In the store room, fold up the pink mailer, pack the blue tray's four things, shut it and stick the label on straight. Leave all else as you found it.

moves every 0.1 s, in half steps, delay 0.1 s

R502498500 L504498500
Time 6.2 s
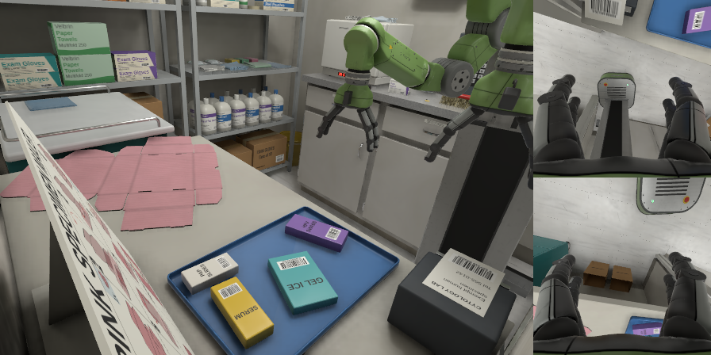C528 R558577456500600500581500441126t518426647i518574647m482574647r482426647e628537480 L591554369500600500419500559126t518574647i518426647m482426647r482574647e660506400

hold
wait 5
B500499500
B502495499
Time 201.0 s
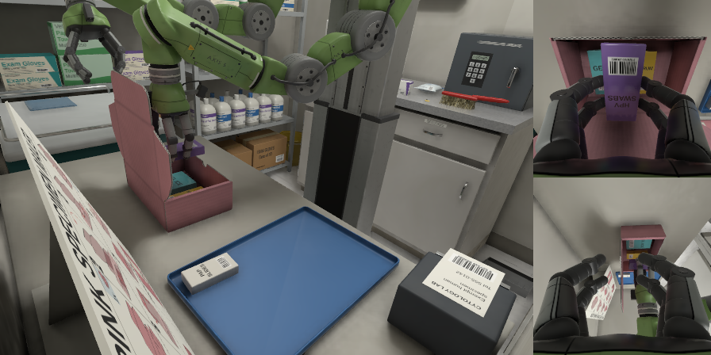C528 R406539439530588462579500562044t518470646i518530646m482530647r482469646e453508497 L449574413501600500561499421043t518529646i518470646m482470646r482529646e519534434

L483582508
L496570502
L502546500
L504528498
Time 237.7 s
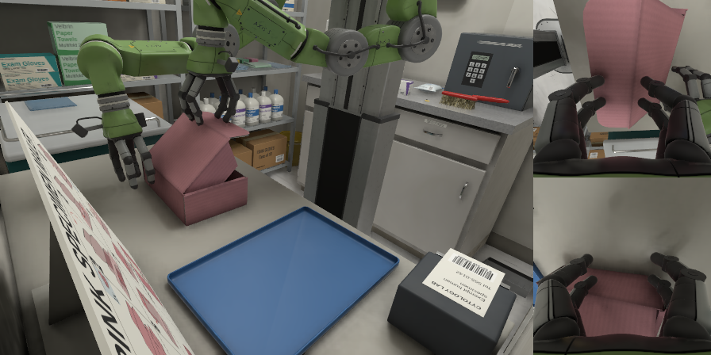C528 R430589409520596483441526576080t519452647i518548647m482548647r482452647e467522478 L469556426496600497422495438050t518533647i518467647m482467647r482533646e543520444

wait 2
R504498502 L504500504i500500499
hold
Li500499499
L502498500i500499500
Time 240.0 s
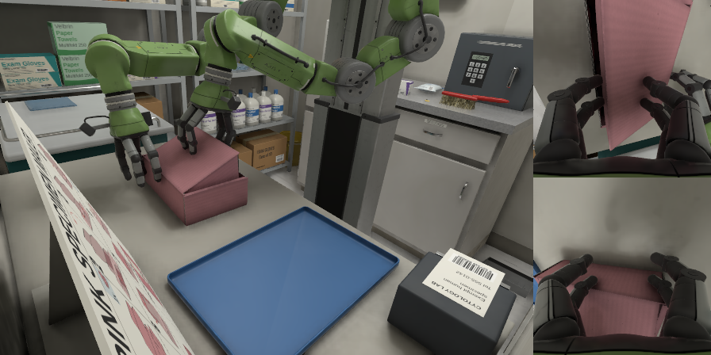C528 R433588410521596483440526576080t519452647i518548647m482548646r482452647e470524480 L466575424482597486423478440055t518536647i518465647m482465647r482537647e551536446

L515516511521500472500
L515518511521500472500t500493499i500509498m500509498
Rr500500501 L513518509519500474500t500492499i500511498m500511498r500486498
Rm500500501 L511522507516500480500t500493499i500510498m500510498r500489499
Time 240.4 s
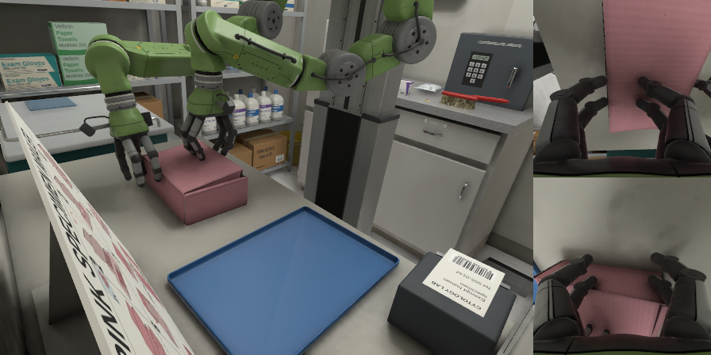C528 R433588410521596483440526576080t519452647i518548647m482548646r482452646e470524480 L469578426500600500421500438039t518528646i518473645m482473646r482528645e544532444

L507520505511500487500t500504501i500493502m500493502r500506502
Lt500509501i500489502m500489502r500511502
Lt500512502
Lt500513502r500510501
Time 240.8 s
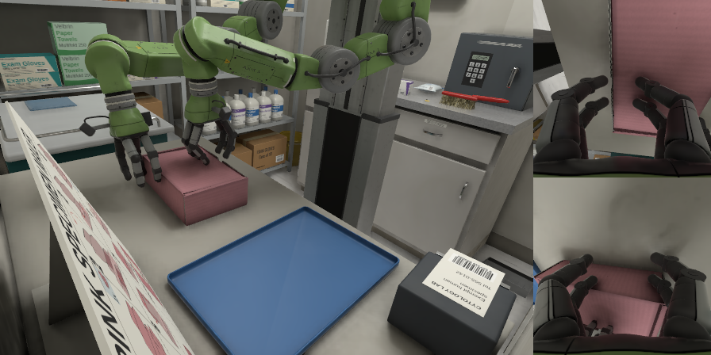C528 R433588410520596483440526576080t519452647i518548647m482548647r482452647e470524480 L470580427508600506422510438040t519526645i518470646m482470647r482526645e539529442

Lt500512502r500509502
R496488500500502502500t500505500i500494500m500495500r500505500 L500498498t500512502r500509502
R488464499501502506500t500511500i500489500m500490500r500510500 L502486498t500511502r500508502
R482440502499504510500t500511500i500488500m500489500r500511500 L502472500t500508501r500507501
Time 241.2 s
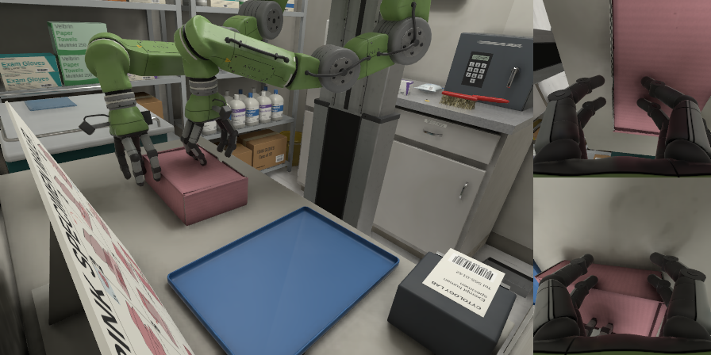C528 R432587410519597483440526576075t519454647i518545647m482546647r482454647e470524480 L470580427508600506422510438053t519536647i518467646m482467647r482533647e539529442

R487424507499504512500t500509500i500488500m500489500r500511500 L502462502t500499500r500501500
R500428524497502514500t500511500i500488500m500488500r500512500 L512462501492512503500t500494499i500505500m500505500r500493499
R510436539497502514500t500512500i500488500m500488500r500512500 L526470495479534510500t500488499r500488499
R522454558497502514500t500513500i500488500m500487500r500513500 L537474492470550517500t500488500i500505500m500505500r500487500
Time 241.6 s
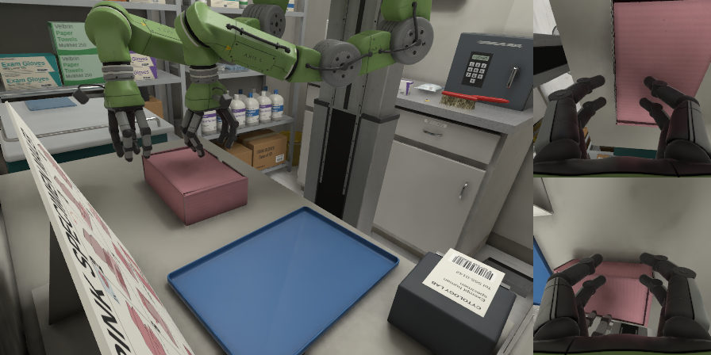C528 R429573413510598480440522577047t519468647i518531647m482532647r482468647e472524482 L471573426506600502418507443051t519536647i518469646m482469647r482534647e540526442

R529468569497502514500t500512500i500489500m500487500r500512500 L541476490464558520500t500489500i500505500m500505500r500495500
R534478577497502512500t500505498i500493498m500492498r500508498 L543478488464560520500t500495500i500505500m500505500r500495500
R532482575497502512500t500502500i500498500m500498500r500502500 L543480488462562520500i500502499m500503499r500497499
R529484569497502512500t500503499i500497499m500496499r500504499 L543478486462564522500t500493498i500510498m500510497r500488497
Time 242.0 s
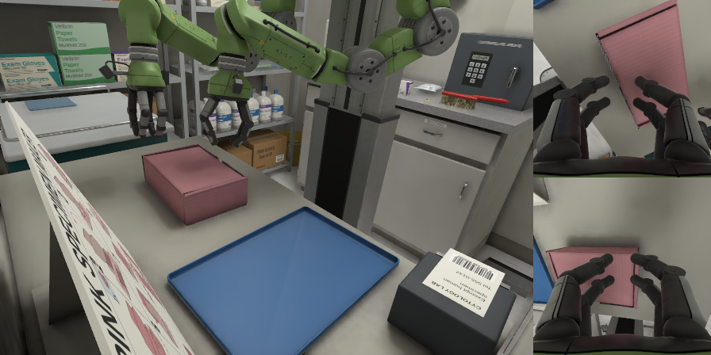C528 R434566427500597477439518577023t519480646i518519646m482519646r482481646e481530494 L479568423488597479403484482034t519525647i518475646m482475647r482525647e556530447

R527486564497502510500t500509498i500489497m500488497r500511497 L543478486462564522500t500498500i500502500m500503500r500498500
R524486558499502510500t500501500i500499500m500498500r500502500 L541482484460562518500t500493498i500509498m500509498r500492498
R523488552499502508500t500505499i500492498m500492498r500508498 L537486484457560514500t500502501i500497501m500497501r500505501
R518492536501502506500t500496502i500505502m500505502r500495502 L531492485452558505500m500497501r500504501
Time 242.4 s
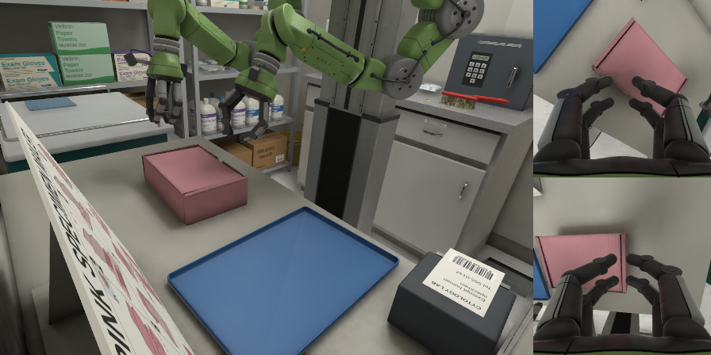C528 R439563439491596474439515578013t519485645i518514645m482514645r482486645e491534506 L486564419462585464409473532022t519519645i518481645m482482645r482518645e580533451

R508496519500500502500 L524498483447554491500
L516502482442548484500
L512506483442546480500
L512508483442546480500
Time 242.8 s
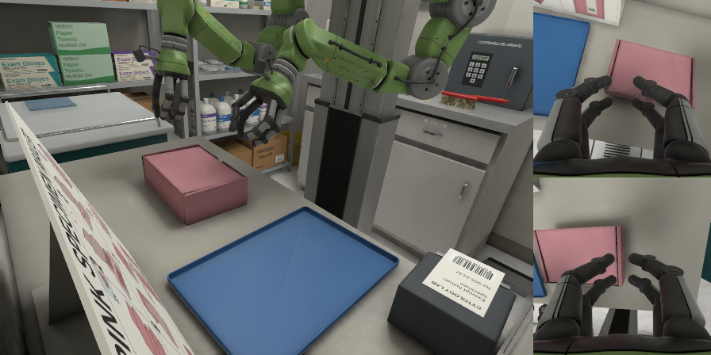C528 R441562443489596474439515578019t519482647i518517646m482517647r482483647e494535510 L490563415451572451428497569029t519522647i518477646m482478646r482522647e595533452

Rm500501500 L512508483442546482500
L515508484444544482500
L516508484444542482500
L515508484446538479500
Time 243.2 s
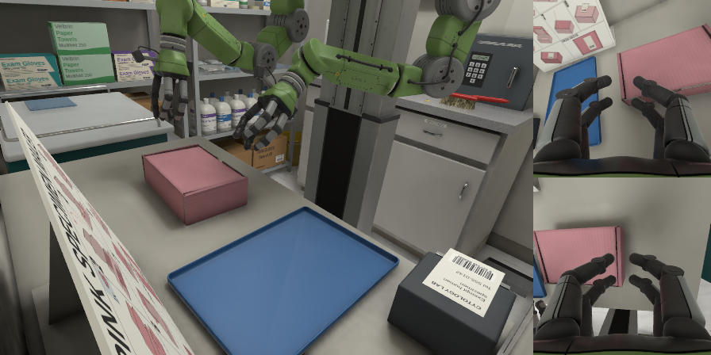C528 R441562443490596474439514578020t519482647i518518646m482518647r482482647e494535510 L492564411443558442455538581029t519522647i518477646m482478646r482522647e604532451

L513510485447532475500
L513512485449528473500
L512514483449526473500
L513514485451524475500
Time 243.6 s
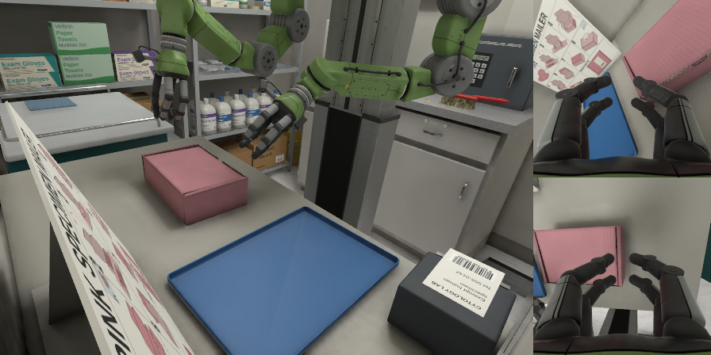C528 R441562443490596474439514578020t519482647i518518646m482518647r482482647e494535510 L495566408438546436484571568030t519523647i518477646m482478646r482523647e610530452

L513512487455524474500
L511510487457522476500
L511510487460520478500
L509510489464518480500
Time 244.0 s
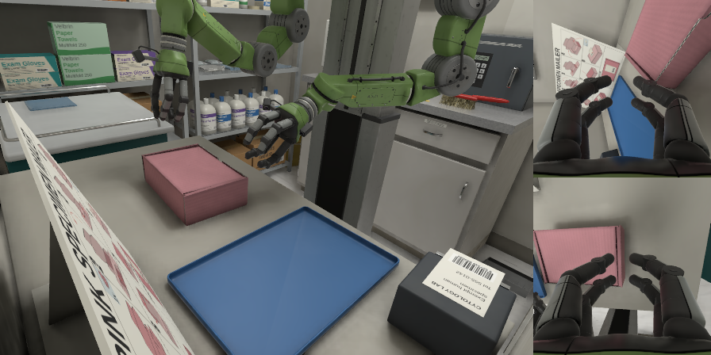C528 R441562443490596474439514578020t519482647i518518646m482518647r482482647e494535510 L497568404435537434508590543030t519523647i518477646m482478646r482523647e613530454

L509510491468516481500
L507508493475512487500
hold
hold
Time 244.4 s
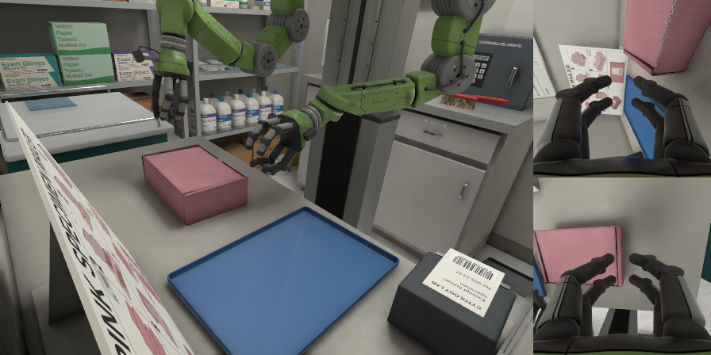C528 R441562443490596474439514578020t519482647i518518646m482518647r482482647e494535510 L498570402432531433522595522030t519523647i518477646m482478646r482523647e614530457

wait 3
R500502502 L500496500
hold
hold
L500500502
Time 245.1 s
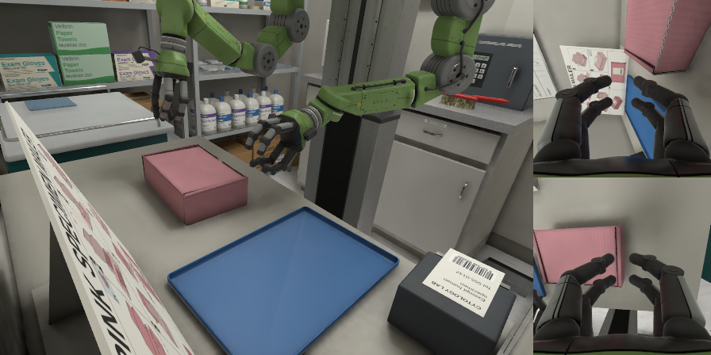C528 R441562443490596474439514578020t519482647i518518646m482518647r482482647e494535510 L498570402432531433522595522030t519523647i518477646m482478646r482523647e614530458

Le515566505
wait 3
B498504500
B495512500
B490521500
B486530500
